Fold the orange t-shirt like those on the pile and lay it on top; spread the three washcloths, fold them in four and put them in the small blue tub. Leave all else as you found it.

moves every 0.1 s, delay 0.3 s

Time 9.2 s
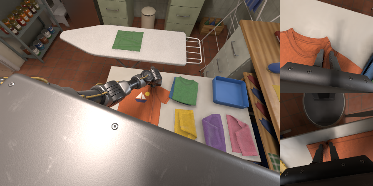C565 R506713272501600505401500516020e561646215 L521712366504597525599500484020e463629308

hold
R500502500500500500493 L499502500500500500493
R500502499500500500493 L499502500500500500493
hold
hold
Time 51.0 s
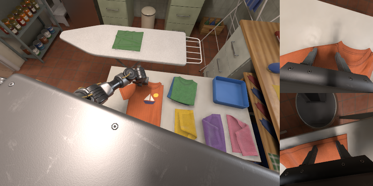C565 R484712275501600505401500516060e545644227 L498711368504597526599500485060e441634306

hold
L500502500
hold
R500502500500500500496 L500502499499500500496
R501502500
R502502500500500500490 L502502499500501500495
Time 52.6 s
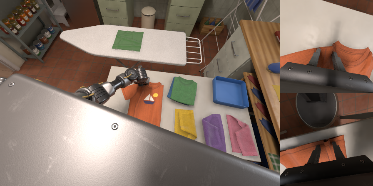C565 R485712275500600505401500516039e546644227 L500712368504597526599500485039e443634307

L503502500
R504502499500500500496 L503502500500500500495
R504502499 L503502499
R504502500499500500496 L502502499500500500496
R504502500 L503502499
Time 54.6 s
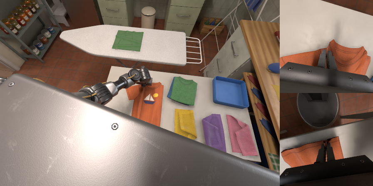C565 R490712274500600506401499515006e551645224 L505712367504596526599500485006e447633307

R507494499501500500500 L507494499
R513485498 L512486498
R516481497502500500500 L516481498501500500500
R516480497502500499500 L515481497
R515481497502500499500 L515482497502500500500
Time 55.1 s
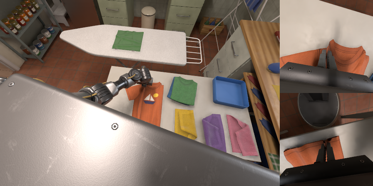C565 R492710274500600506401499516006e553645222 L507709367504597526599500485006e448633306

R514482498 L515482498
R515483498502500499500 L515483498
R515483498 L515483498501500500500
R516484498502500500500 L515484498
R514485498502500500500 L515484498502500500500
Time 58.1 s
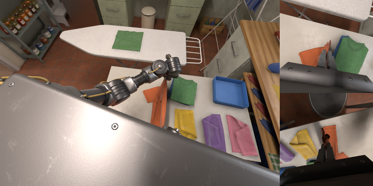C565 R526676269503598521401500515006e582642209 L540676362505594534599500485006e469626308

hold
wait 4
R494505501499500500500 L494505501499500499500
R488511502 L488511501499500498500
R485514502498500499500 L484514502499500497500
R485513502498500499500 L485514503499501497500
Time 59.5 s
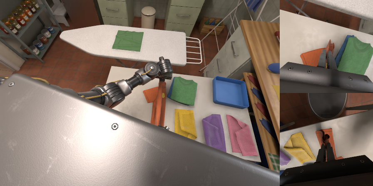C565 R517684270504598517401502516006e575644214 L532684363510595531599495484006e461631306

R485514502498500499500 L486513502498500496500
R485514501498500499500 L486514502498500496500
R487514502498500499500 L487514502499500496500
R487515502498500499500 L487515502499500495500
R486514502498500499500 L487515502499500495500
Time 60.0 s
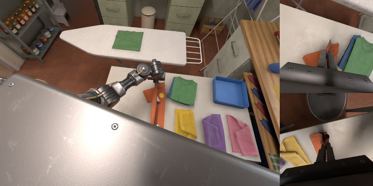C565 R511691271506599513401504516006e570645217 L526691364515595528598489484006e456633304

R486514502498500498500 L486515502498500495500
R487513502498500498500 L486514502498500495500
R487513502498500499500 L487513502498500495500
R487511501498500499500 L487512501499500496500
R487511501498500499500 L487511501499500496500
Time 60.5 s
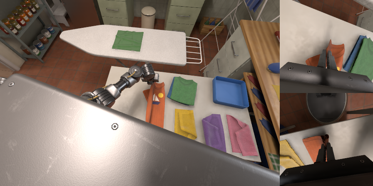C565 R504698272509599510401507515006e563645222 L518698365523594525597480485006e450635301

R488510502498500499500 L488510502499500496500
R488510502498500499500 L488510502498500495500
R488509502499500499500 L488510502498501495500
R488508501499500499500 L488509502499501495500
R489508501499501498500 L488508502499500496500
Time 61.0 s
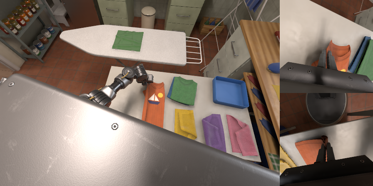C565 R497704273511599506402510515006e556645226 L512704366530592523595472485006e445637300

R488507502499501498500 L488507501499500496500
R489506502499500499500 L489506501499500496500
R493504501 L493504501499500497500
R498502500499500500500
hold
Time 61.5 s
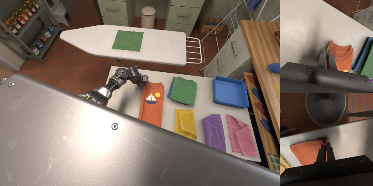C565 R491708274514599504402513516006e549644230 L506709367538590520592464486006e441637299

hold
hold
hold
R498500500500500501505 L498500500500500500505
R496500500500500501516 L497500500500500500516
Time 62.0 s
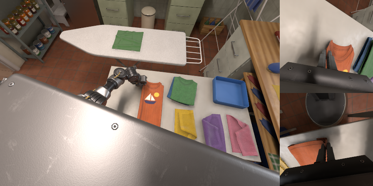C565 R490709274514599503402513516006e546643231 L504709367540590520592463486006e440637299

R495499500500500502500 L495499501
R494499501501500502511 L495499501500500500504
R493499501501500503500 L493499501501500502500
R491498502501500504500 L491498501501500504500
R489496502501500505500 L489496501501500505500
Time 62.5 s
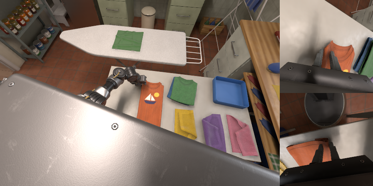C565 R488709274512599503402511516025e546643230 L503709367540590520592462486024e439637299

R489495501501500505504 L489496501501500505504
R490495501501500506500 L490495501501500506500
R493493501501500506504 L492493502501500506504
R497490500500500505500 L496489501501500507500
R499486500500500505504 L498486500501500509504
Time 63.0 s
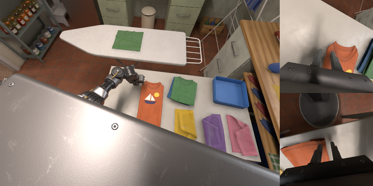C565 R483707275504600505401504516029e545643229 L498708368533592521594469485028e437638299

R500482500501500505500 L499481500501500511500
R501479500501500504500 L499479501501500511500
R501486500 L500486500
R500495500 L500494500
hold
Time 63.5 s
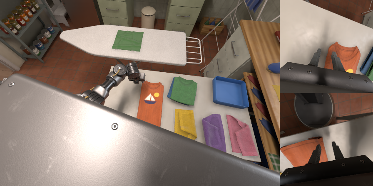C565 R482700275495600506401494516037e546644224 L496701368519595523598485485036e437637300

hold
hold
hold
hold
R501499499 L501500499
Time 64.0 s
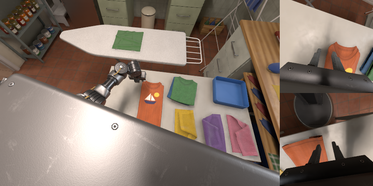C565 R482698275494600506401493516037e546644223 L496698368515596523598488485036e439637300

hold
hold
L501500500
hold
hold
R509499507502494500500 L497498496501506501503
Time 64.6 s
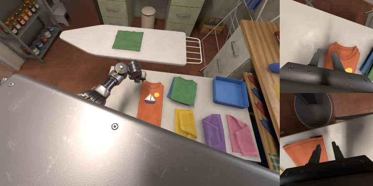C565 R482698275494600506401493516037e546644223 L496698368515596523598488485036e439637300

R517498515504488500504 L495495492501512501504
R523498519504486500500 L494495489501516501500e490501497
R522498518504486500506 L495495488501516501500
R521499517504486499500 L495496488501516501500
R520499517504485499500 L496496488501516500504
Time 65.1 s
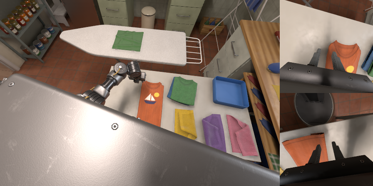C565 R486698278494599508401493508037e548645223 L496697367516596523597489477040e438637299

R520498517504485499500 L496496489501516500500
R520498517505486500504 L496497488501515501500
R519499517505486500500 L496498487501515501500
R519500516504486499500 L497498487501515501504
R518499516504486499500 L497498487501516501500
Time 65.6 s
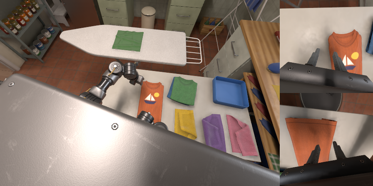C565 R497697287492599513402494481043e552645222 L493695361522596520586491450044e434638298

R517499516504486499504 L497499486501516500500
R516500515504486499500 L496500486501515500500
R515500515504486500500 L497500485501515501504
R515500515503485500500 L498500485501516501500
R514500514502484501503 L499500485501516500500e488497504
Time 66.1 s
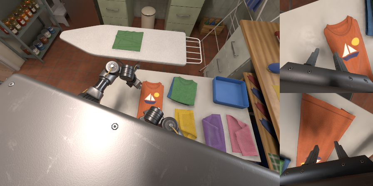C565 R506696295488598518410497456051e554645222 L491694354525595516569493428048e431638297

R514500514501484501500 L500501484501515500500e484495507
R514501514501483501500 L501502483501515500503e483494509
R514502514501483501500 L503503482501516500500e485494509
R514502513501484501503 L505502482501516499500e487494509
R513502513501484501500e499496524 L507503481500515499500e490494509
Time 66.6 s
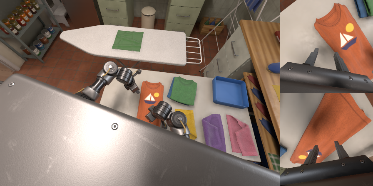C565 R514697303482597519425499434054e551645224 L490694346528595511547496412052e425638297

R513502513501484501500e507495529 L508504480500515500504e492494510
R513502513501483501500e512493531 L509504480501516500500e494494510
R512502512500483501504e512493529 L509505480501516500500e495494509
R511503512500484501500 L510505479501516500500e500497504
R511503512501484501500 L511505478501515499503e504501500
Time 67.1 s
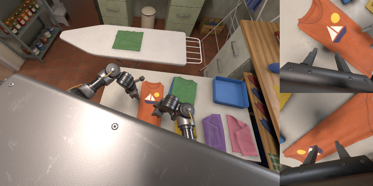C565 R521697310476596514448499414057e549643234 L493696337530595504521497402059e419634302

R510503511501484501500 L511506477501515499500
R510503510501484501500 L510506478501515500500
R506502507500490501500 L507504487500509500500
L503502495500503500500
hold
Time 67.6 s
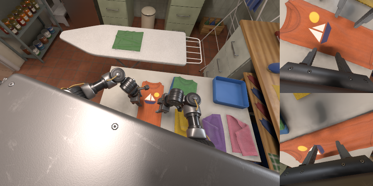C565 R527699316471595507476500403061e556639248 L498698325531595497493499400062e419634303

hold
L500499500
hold
R500501500 L501501501
R500505500 L500505500
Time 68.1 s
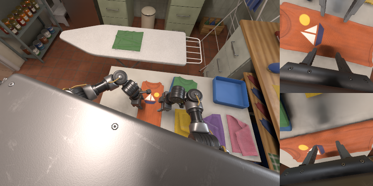C565 R528699318469595505484500401061e559637252 L500699322531595495485500401062e421634303

R500509499 L500509500
R500511499 L499511499
R500511500 L500511500
R500511500 L500511500
R500511500 L500511500
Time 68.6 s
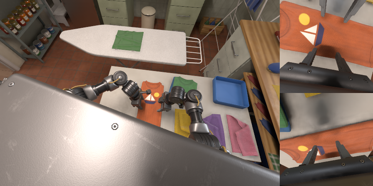C565 R528701318469595505484500401061e560637251 L500701322531595495485500401062e421634302

R500511500 L500511500
R500510500 L500511500
R500507500
hold
L500500500
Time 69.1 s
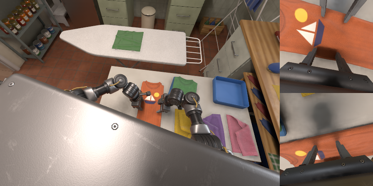C565 R528707318469595505484500401061e562638251 L500707322531595495485500401062e421635301

hold
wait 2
R500502500 L500502500
R500505500 L500505500
R500506500 L500506499
R500506500 L500506499
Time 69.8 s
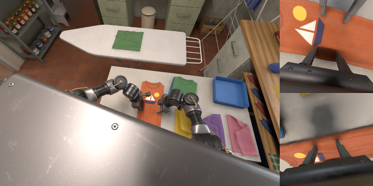C565 R528709318469595505484500401061e563638251 L500709322531595495485500401062e421635300

hold
hold
hold
hold
hold
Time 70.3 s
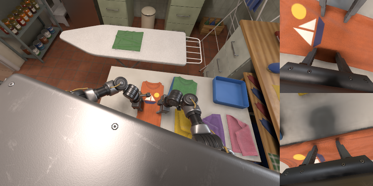C565 R528711318469595505484500401061e563638251 L500711322531595495485500401062e421636300

R500502500 L500502500
R500503500
hold
L500502500
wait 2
R500502499500500500497 L500502500500501500496
hold
R500503500
hold
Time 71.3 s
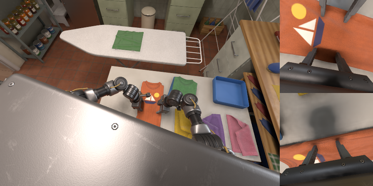C565 R528711318469595505484500401061e563638251 L500711322531595496485500401062e421636300

hold
hold
R500502500500500500496 L500502500499500500495
hold
R500503500500500500497
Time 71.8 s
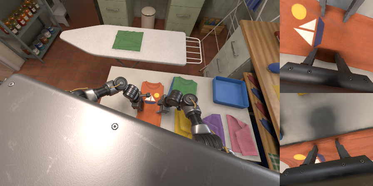C565 R528711318469595505484500401058e563638251 L500711322531595495484500401058e421636301

hold
R500502499499500500497 L500502501500500501496
hold
L500502501500500500497
L500502500500500500490
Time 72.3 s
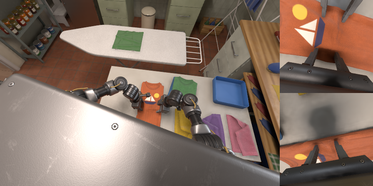C565 R528711318469595505484500401049e563638251 L500711322531595495484500401050e421636301

R500503500500500500496 L500502500500500500497
L500502500500500500505
hold
hold
R501502500500500500495 L500502500500500500496
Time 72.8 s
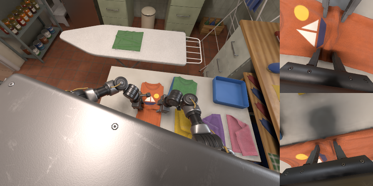C565 R528711318469595505484500401045e563638251 L500711322531595495484500401044e421636301

hold
L500502501500500501496
L500502501500500501497
hold
hold
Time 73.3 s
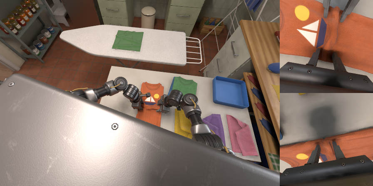C565 R528711318469595505484500401040e563638251 L500711322531595495484500401041e421636300

R500503499499500499496 L500502500499500500497
hold
R501502500500500500500 L500502500500500500500
hold
R501503499500500500497
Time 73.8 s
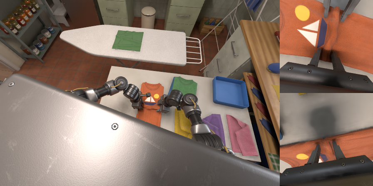C565 R528711318469595505484500401040e563637251 L500711323531595495484500401036e421636301

R500503499499500500490
hold
R500503500500500500505 L500502500500500500496
hold
hold
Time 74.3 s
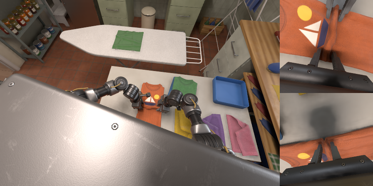C565 R528711318469595505484500401027e563637251 L500711323531595495484500401036e421636301

hold
L500502501
hold
R501502499499500500495 L500502501500500500495
hold
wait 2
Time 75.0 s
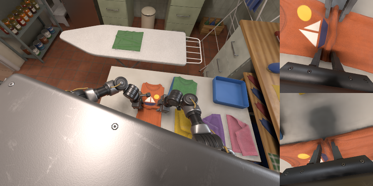C565 R528711319469595505484500401032e563637251 L500711323531595495485500401032e421636301

R500503500500500499496 L500502500500500500495
hold
R500502499500500500497
R500503499500500500495 L499502501499500501496
hold
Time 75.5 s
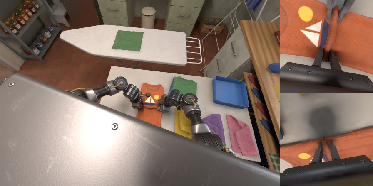C565 R528711319469595505484500401024e563637251 L500711323531595495485500401023e421636301

R501502500 L500502501500500500497
hold
R500503500499500500495 L499502500500500500497
hold
L500502501
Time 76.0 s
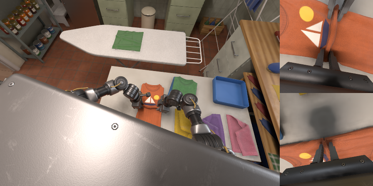C565 R528711319469595505484501401019e563637251 L500711323531595495485500401017e421636301

hold
R500502499500500500493 L500502500500500500493
R501503500500500500493 L500502501500500500493
R501503500 L499502501500500501495
L499502501500500501495
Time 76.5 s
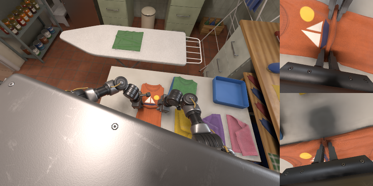C565 R528711319469595505484500401010e563637252 L500711323531595495485500401010e421636301

hold
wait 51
Re504498502
Re512495507
Re519493511
Re521491514
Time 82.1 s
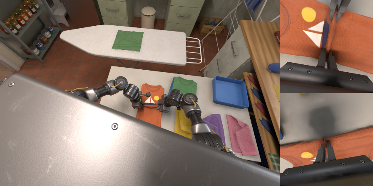C565 R528711319469595505484500401009e563637252 L500711323531595495485500401008e421636301

Re520490514
Re519489515
Re518488515
Re517487515
R500502500e516487516
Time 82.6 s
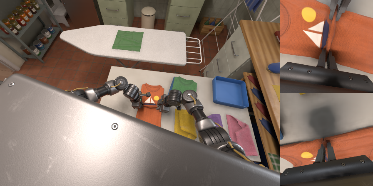C565 R528712319469595505484500401009e572634257 L500711323531595495485500401008e421636301

Re514486516
Re513485516
Re511484517
Re510485516
R501496500500500500500 L500495501
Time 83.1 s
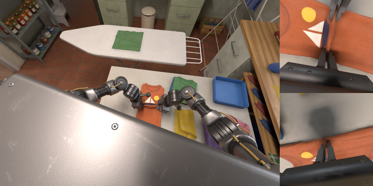C565 R528711319469595505484500401009e580627264 L500711323531595495485500401008e421636301

R501488500501500500500 L500488501501500500500
R500482501 L500482502502500500500
R500480501502499500500 L500481501502500500500
R500480501 L500480501
R500481500501500500500e509493503 L500481501501500499500
